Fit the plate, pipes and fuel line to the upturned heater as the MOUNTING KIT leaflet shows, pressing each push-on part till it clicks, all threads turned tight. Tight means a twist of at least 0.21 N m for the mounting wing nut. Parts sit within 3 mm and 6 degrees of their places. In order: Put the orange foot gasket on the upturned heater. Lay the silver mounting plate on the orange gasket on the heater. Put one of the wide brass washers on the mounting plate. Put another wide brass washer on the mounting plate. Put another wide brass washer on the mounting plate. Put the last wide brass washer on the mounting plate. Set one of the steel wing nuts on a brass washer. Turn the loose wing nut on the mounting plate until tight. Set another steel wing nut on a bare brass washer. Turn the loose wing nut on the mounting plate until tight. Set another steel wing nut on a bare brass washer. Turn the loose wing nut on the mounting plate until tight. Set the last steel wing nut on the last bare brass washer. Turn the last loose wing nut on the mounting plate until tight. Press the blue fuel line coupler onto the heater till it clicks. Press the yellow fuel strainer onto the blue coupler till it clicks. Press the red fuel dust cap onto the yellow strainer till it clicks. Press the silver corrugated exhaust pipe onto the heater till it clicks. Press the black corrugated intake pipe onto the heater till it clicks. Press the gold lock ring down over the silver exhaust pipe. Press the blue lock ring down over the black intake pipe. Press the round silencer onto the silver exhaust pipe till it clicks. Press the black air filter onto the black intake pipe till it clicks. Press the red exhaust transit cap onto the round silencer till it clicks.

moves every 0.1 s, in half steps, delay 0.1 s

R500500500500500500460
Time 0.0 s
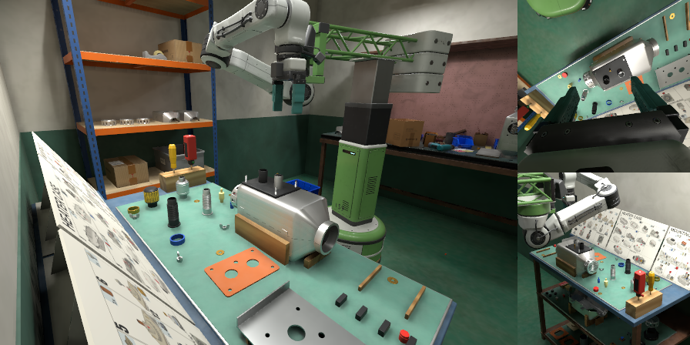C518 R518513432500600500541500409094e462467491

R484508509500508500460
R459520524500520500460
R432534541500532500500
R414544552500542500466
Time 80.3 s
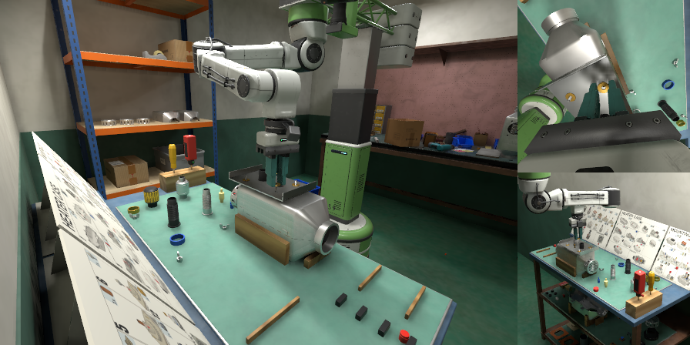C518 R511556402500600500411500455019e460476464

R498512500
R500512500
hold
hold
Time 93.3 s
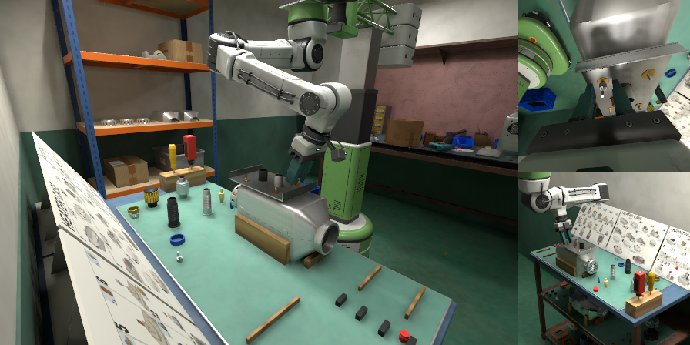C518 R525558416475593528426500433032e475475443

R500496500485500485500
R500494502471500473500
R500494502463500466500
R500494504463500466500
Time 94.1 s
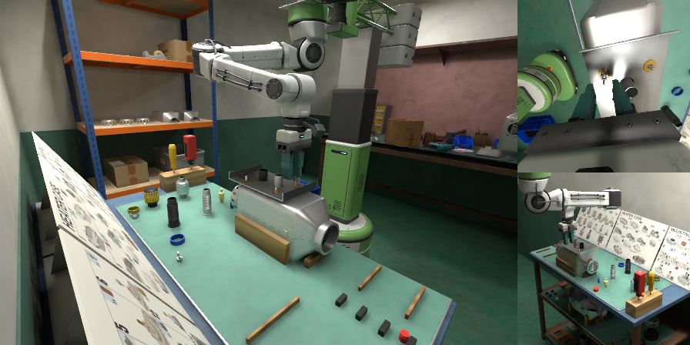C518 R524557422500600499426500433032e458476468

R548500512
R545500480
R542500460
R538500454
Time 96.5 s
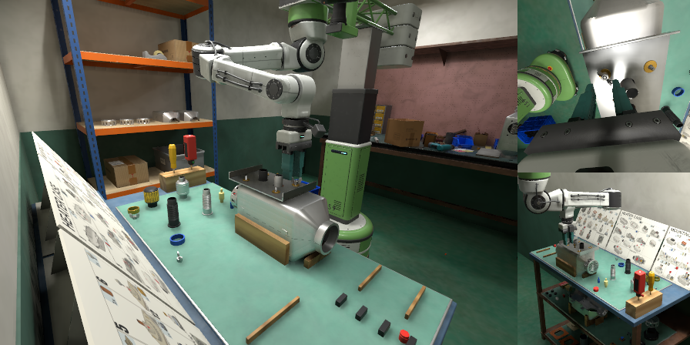C518 R524557422500600499426500433032e458477468

R549500514e517516471
R547500480
R542500458
R538498452
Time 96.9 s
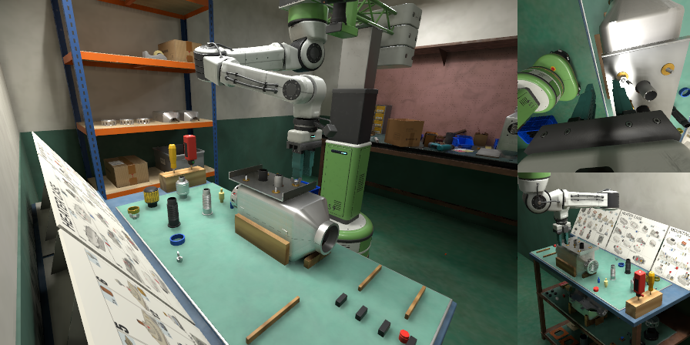C518 R533557420500600500426500433032e463480460

R502498452
R466500458
R450500488
R455500520
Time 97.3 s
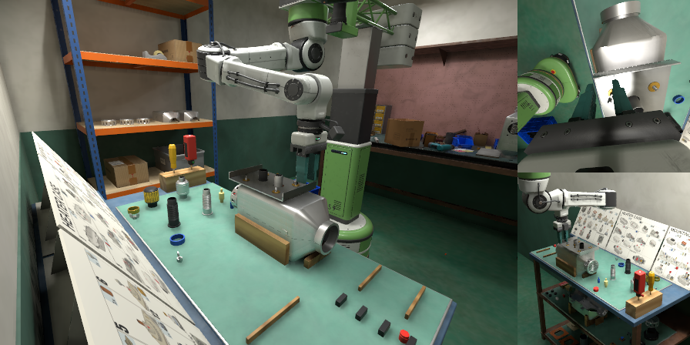C518 R530557413500600500426500433031e464479459

R458500542
R462500546
R498500548
R534498542
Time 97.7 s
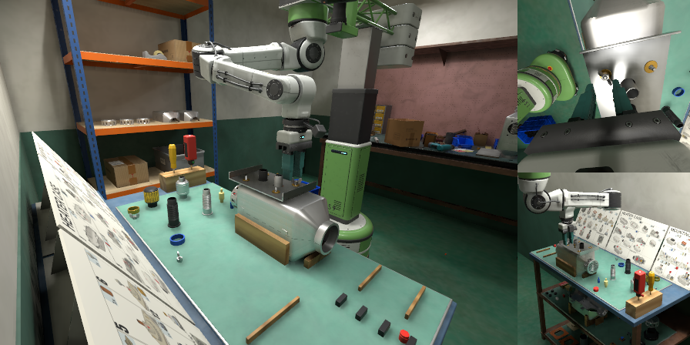C518 R524557422500600499426500433032e458478468

R550500512
R547500480
R542500460
R538498454
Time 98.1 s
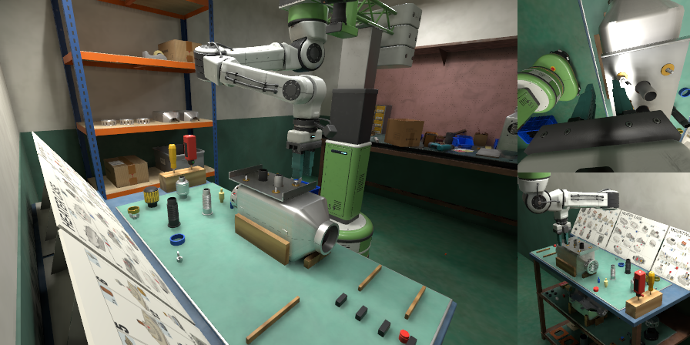C518 R533557420500600500426500433032e463479459

R504498452e515508479
R466500456
R450500488
R455500522
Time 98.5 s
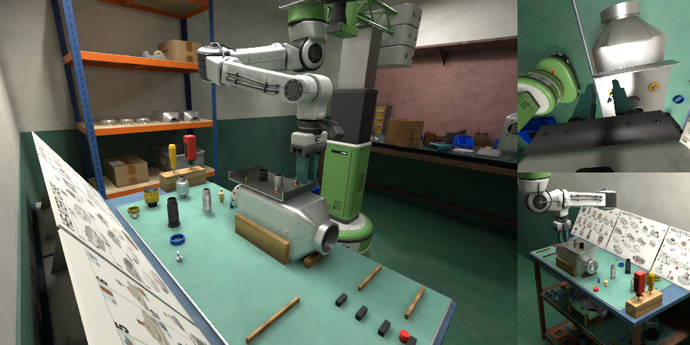C518 R530557413500600500426500433032e464480459

R458500542
R464500546
R498500548
R534498544
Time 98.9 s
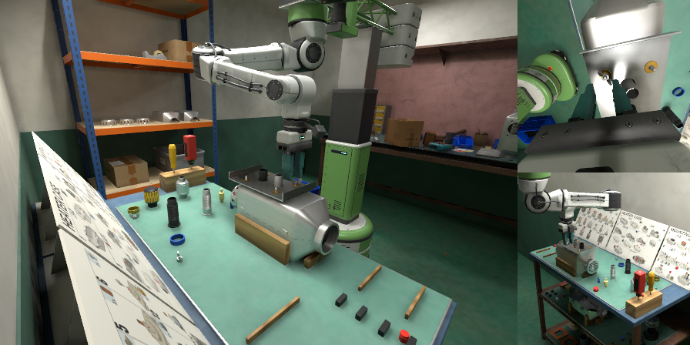C518 R524557422500600499426500433032e458478468

R550498512
R547500478
R544500458
R538500456
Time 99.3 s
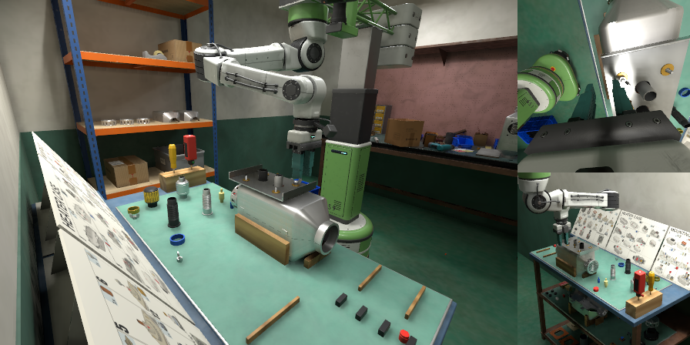C518 R533557420500600500426500433032e463480460

R502500452
R466500456
R453500486
R455500522
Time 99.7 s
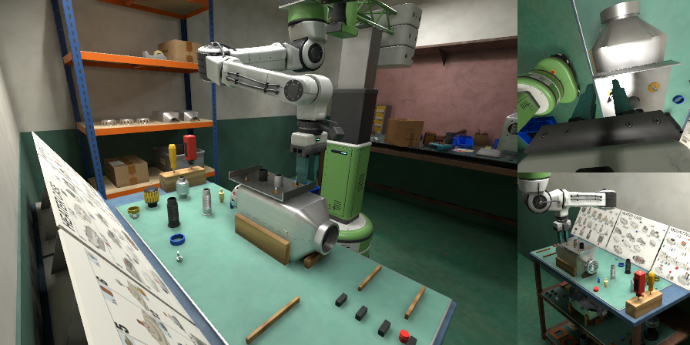C518 R530557413500600500426500433032e464480459

R456500544
R460500544
R482498533e485500531
R505498516
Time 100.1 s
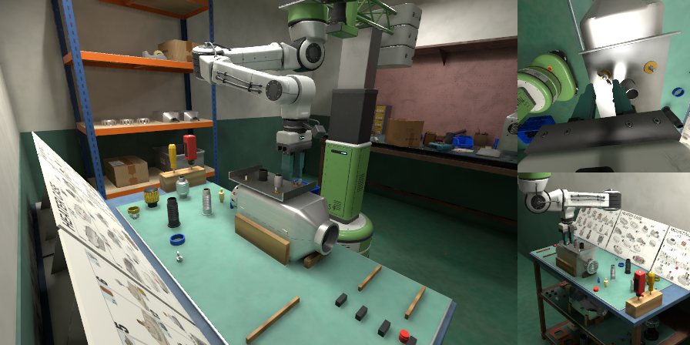C518 R523558421500600499426500433032e458479468

R512500493
R511500474
R509500468
R507500474
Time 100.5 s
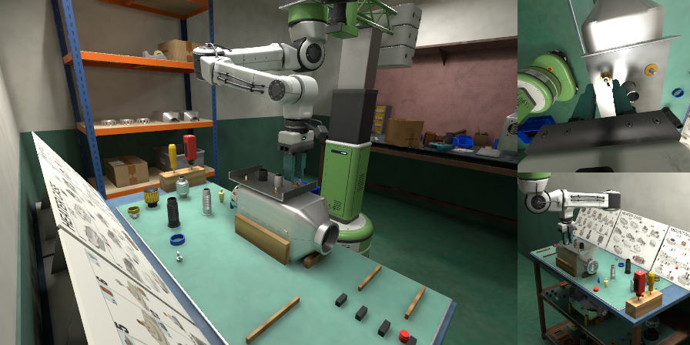C518 R525558417500600500426500433032e460479465

R505500486
R502500494
hold
hold
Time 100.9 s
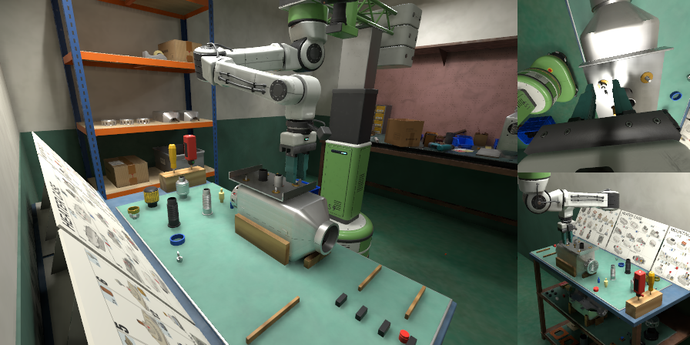C518 R526558415500600500426500433032e461479463

R500500502500500500496
hold
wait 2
R500498500500500500496
hold
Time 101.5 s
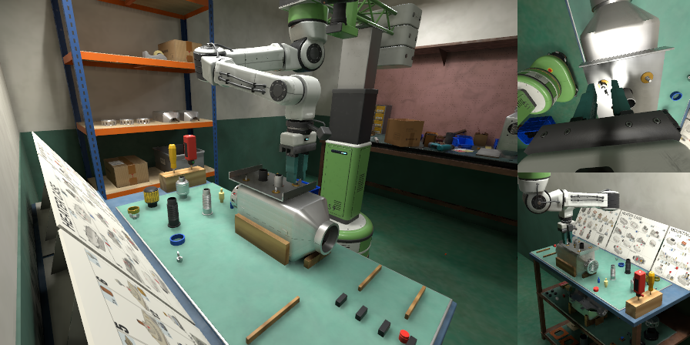C518 R526558415500600500426500433024e461479463

R500500500500500500496
hold
R500500500500500500496
hold
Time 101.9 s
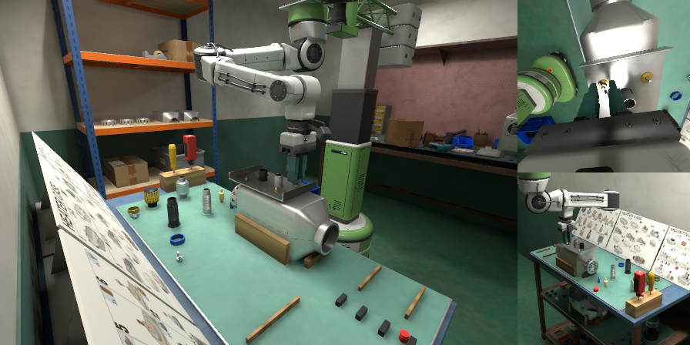C518 R526558415500600500426500433016e461480463

R502498500500500500496
hold
R500498500500500500497
hold
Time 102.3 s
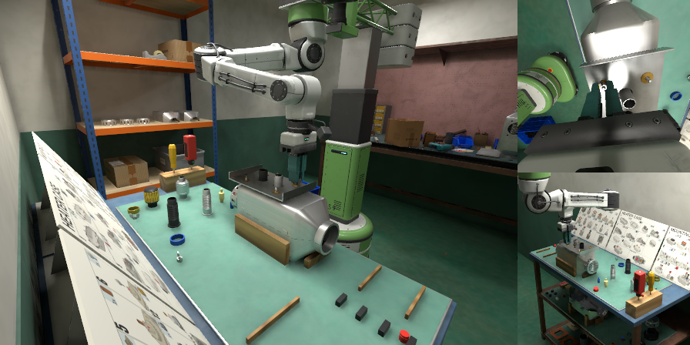C518 R526558415500600500426500433010e461479463

R500500500500500500497
hold
R500500500500500500497
hold
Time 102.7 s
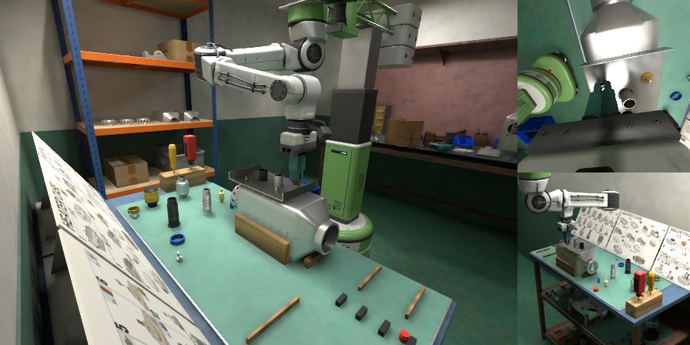C518 R526557415500600500426500433002e461479463

R498502500500508500500
R498502500500546500500
R498502500500586502500
R498502500500608502506
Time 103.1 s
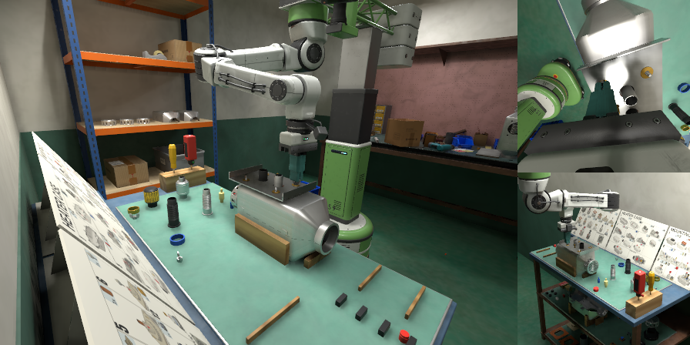C518 R526557415500600500409500459002e461481464

R498502500500612500500e501538514
R500502500500614500500
R500502500500608500500
R498502500500570500500
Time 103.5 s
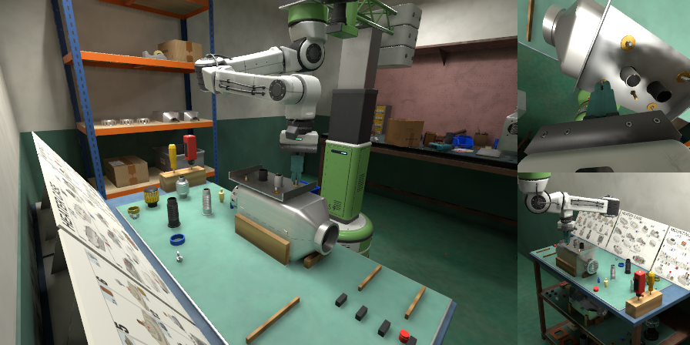C518 R526557415500600500406500535004e462488466

R498502500500530500506
hold
R500502500500504502506
hold
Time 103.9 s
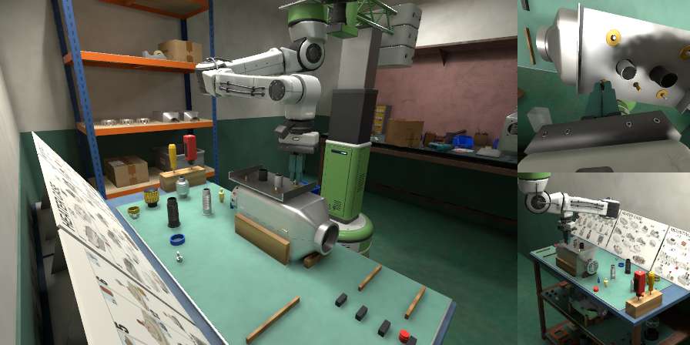C518 R526558415500600500411500546006e462489466

hold
R498502500500502500520
hold
R500500500500502500500
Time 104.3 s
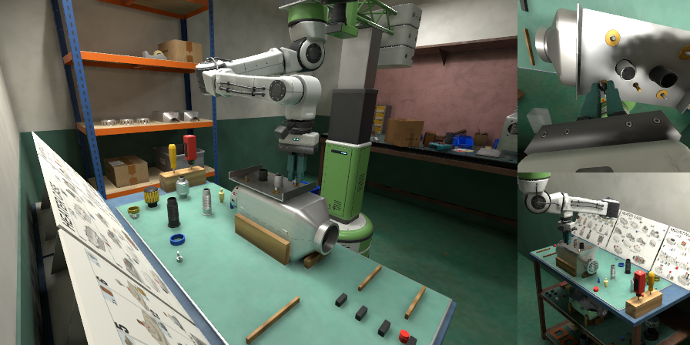C518 R525558415500600500411500546024e462489466

hold
R500480500500500500500
R500448500500496500500
R476438491500486500500
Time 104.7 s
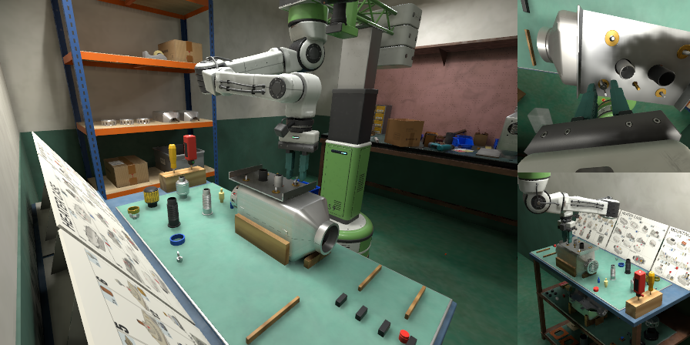C518 R525553415500600500411500546026e461486466

R435458473500472500500
R400482457500466500500
R384494451500464500500
R382502449500462500500
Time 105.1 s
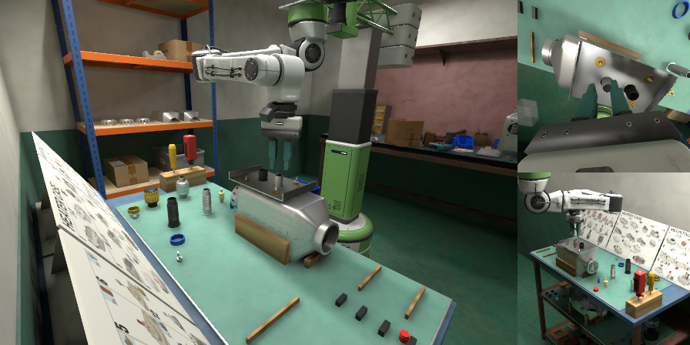C518 R507547407500600500403500524026e457479472

R382508449500462500500e493496516
R384522451500462500500e498510510
R390542453498462500500
R400564455498460500500
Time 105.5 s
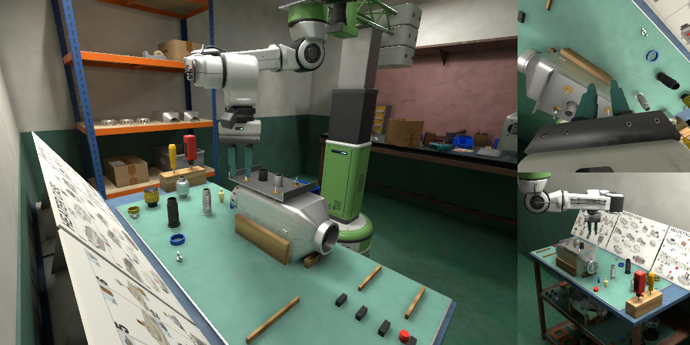C518 R483552396501600500400501497026e456481474

R410580462500460502500
R419594466500460502500
R427602467498462502500
R431604469498462502500
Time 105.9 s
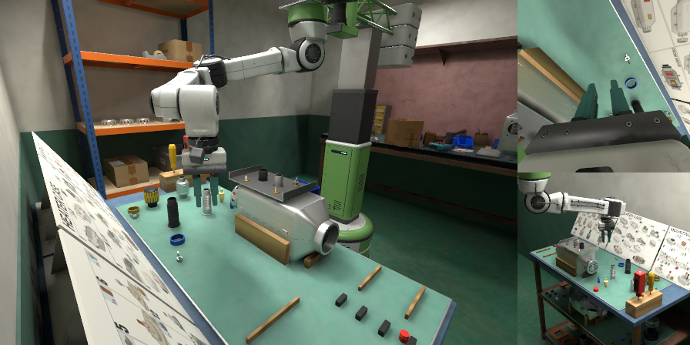C518 R465571389501600501405501469026e461490468

R433604469498464502500
R443594473498470502500
R461578482498478502500
R480552489500488502500
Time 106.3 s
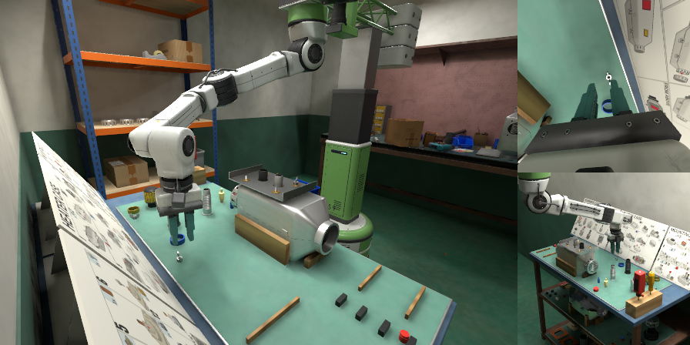C518 R452590384500600500414500449026e471500458

R494526496500494502500
hold
R502500500
hold
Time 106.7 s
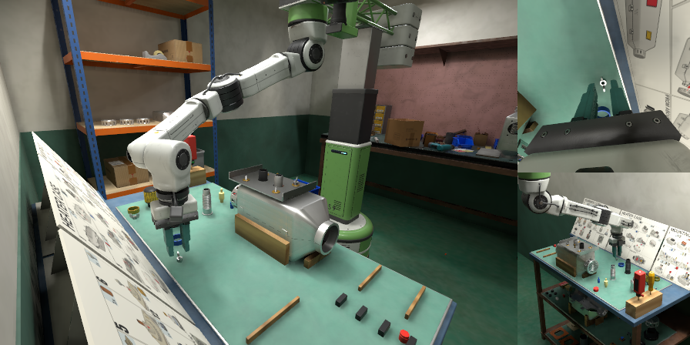C518 R451593383500600500415500447026e473502456

hold
R500514500
R500528500
R502532500
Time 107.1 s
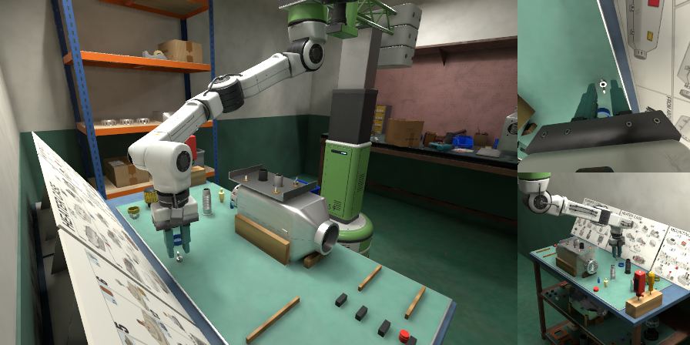C518 R452596383500600500415500447026e475503455

R502524500
R502516500
hold
hold
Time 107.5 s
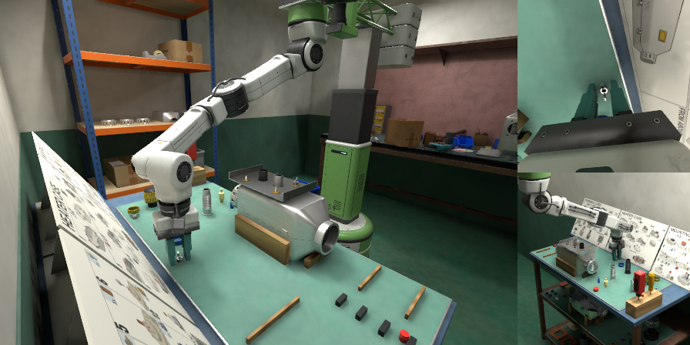C518 R452600383500600500415500447026e478506453

hold
R498498502500500500493
hold
hold
hold
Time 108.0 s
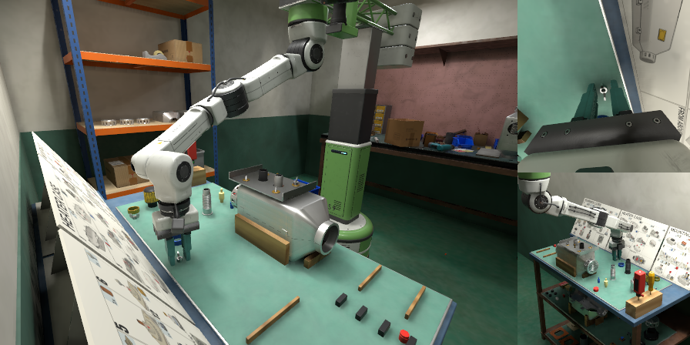C518 R452600383500600500415500447026e477505453

hold
R502500500500500500493
hold
R500500500500500500495
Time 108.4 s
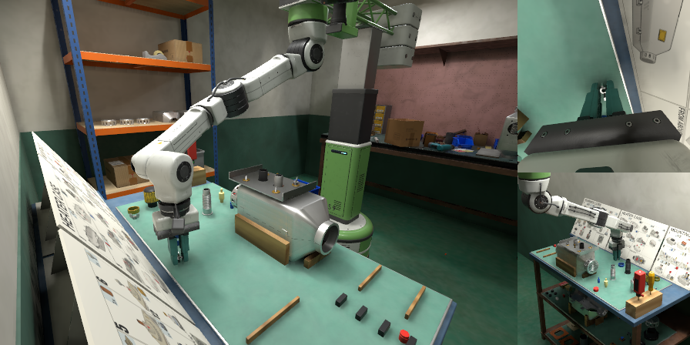C518 R452600383500600500415500447014e477505453

hold
R500498500500500500495
R504484500
R512458503
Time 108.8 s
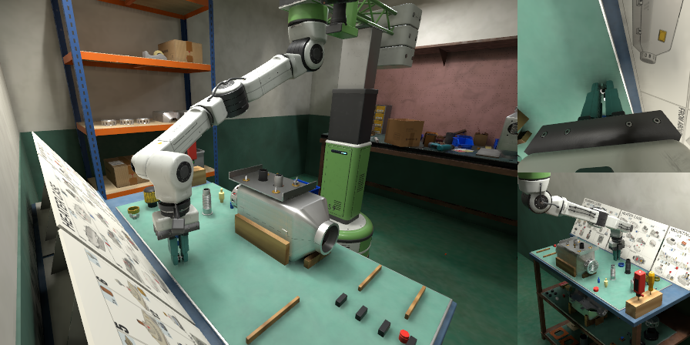C518 R452599383500600500415500447012e476505454

R530436509500498500500
R551426518500494498500
R569422523500494498500
R577418525502494498500
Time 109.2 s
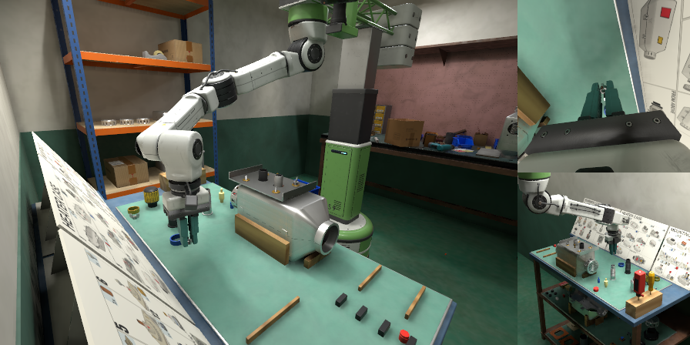C518 R462584386499600499417499444012e465496464

R579418526502492498500
R579416526500492498500
R579416526500492498500e481462515
R581416524502492498500
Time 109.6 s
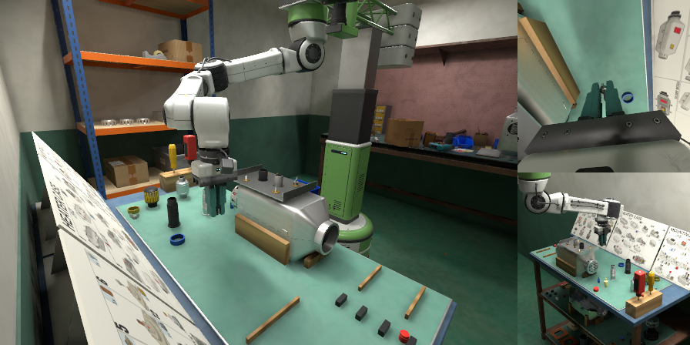C518 R478567392500600499420499440012e459487470

R583422524502492500500
R589430528502492500500
R597446528500492498500
R603470531500494498500
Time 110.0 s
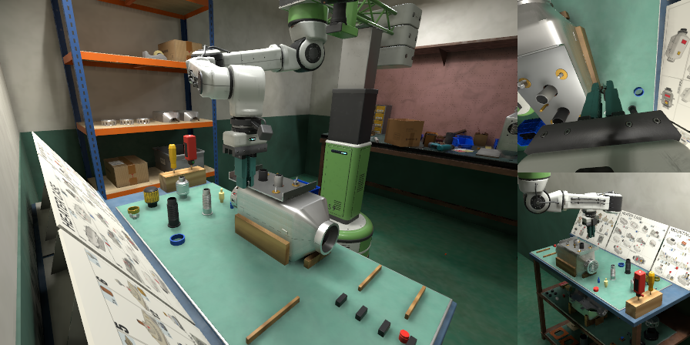C518 R496552397500600499424499435012e458479469

R591496528502494500500
R563518519
R534522510500498498500
R514514505
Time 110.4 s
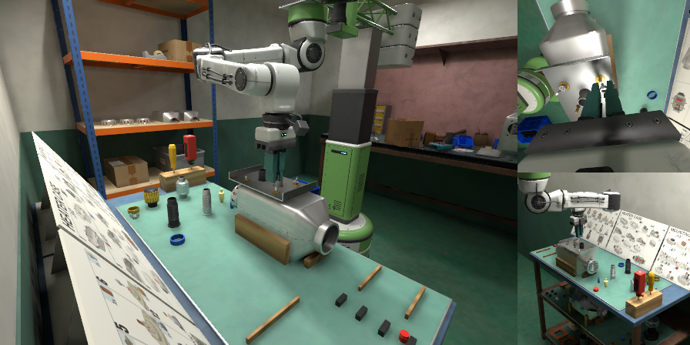C518 R511554402500600500426500433012e460480465

hold
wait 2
R498502500
R498506498
R500510500
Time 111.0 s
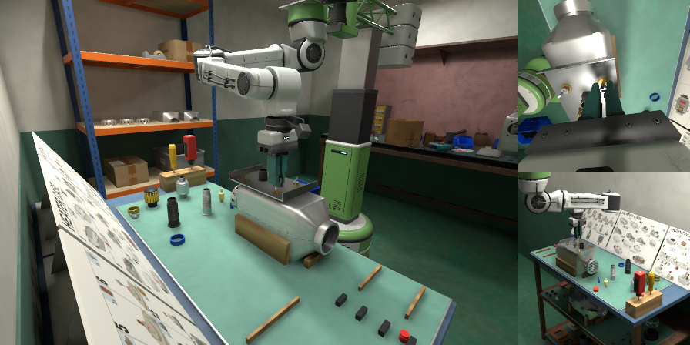C518 R511555402500600500426500433012e460481465

R502512500
R500512500
R500510500
R500508500
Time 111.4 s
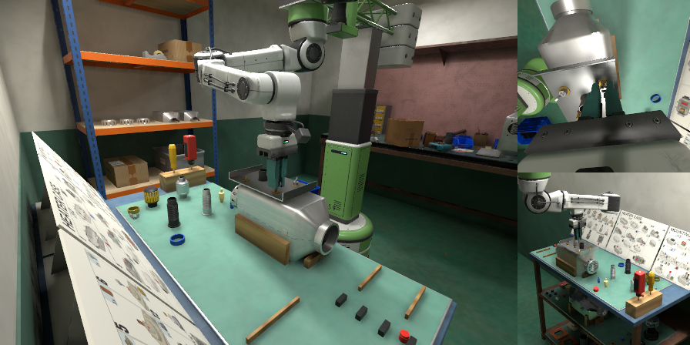C518 R511558402500600500426500433012e461483465

R500506500
R500504500
hold
hold
R500500500500500500519
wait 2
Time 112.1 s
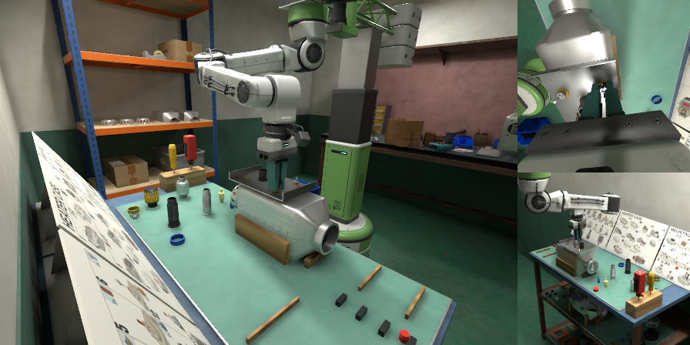C518 R511559402500600500426500433012e461483465

hold
R500500500
hold
R502496498
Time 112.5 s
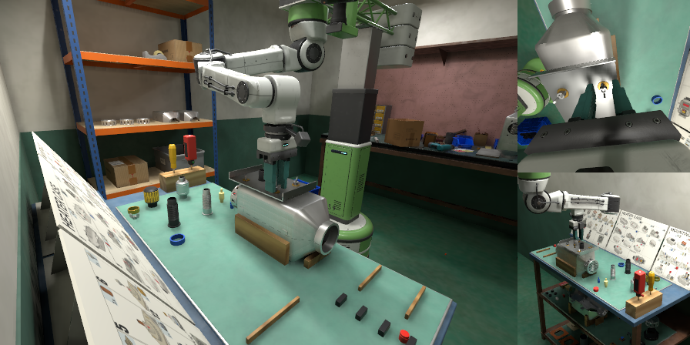C518 R511559402500600500426500433031e461483465

R506486494
R511484482
R517490471
R506496460
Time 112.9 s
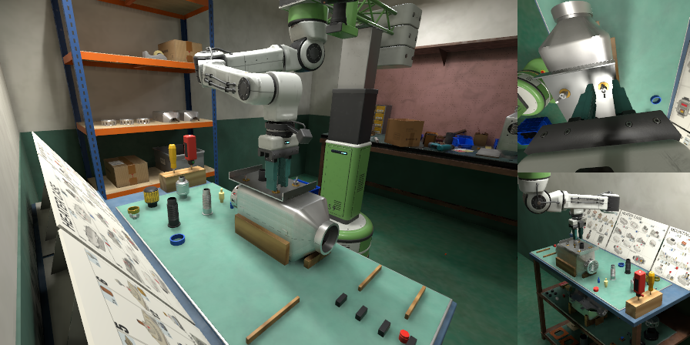C518 R512557399500600500426500433031e463482462

R476498455
R455498472
R452498506e485504527
R456500534
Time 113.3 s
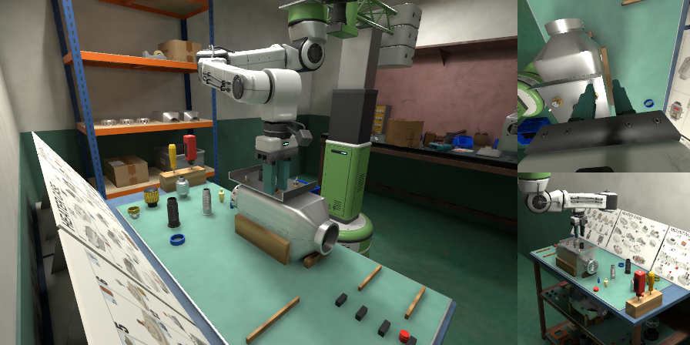C518 R507557392500600500426500433031e463482462

R458500546
R480500549
R520500549
R545500530
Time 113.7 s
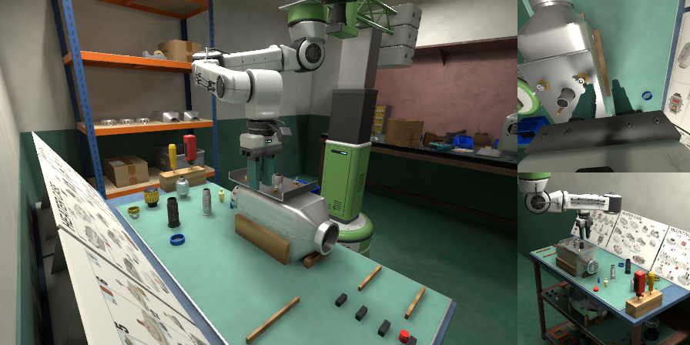C518 R502557401500600499426500433031e458482471

R546500496
R544500466
R544500456
R524500453
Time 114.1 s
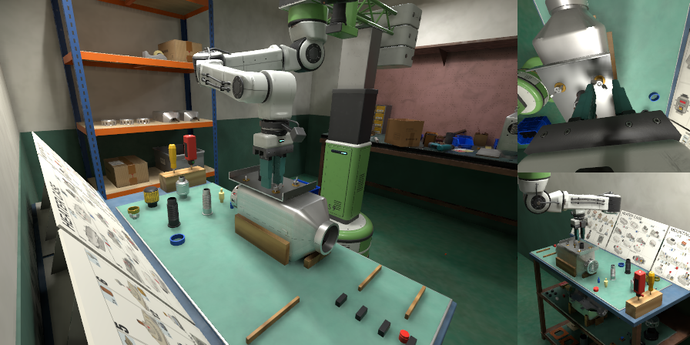C518 R511557400500600500426500433031e462482462

R482500451
R455498470
R452498506
R458500536
